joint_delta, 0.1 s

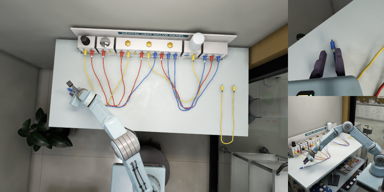R joints -16 47 25 88 55 13 85, 615 437 62, 32 69 -64, 90 -43 -1, 25. Torso joints 539. Base. Camera 494 35 1264, 9 1 -100, 5 -100 0

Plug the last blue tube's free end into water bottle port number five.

R505506509498501499492500 B500500500
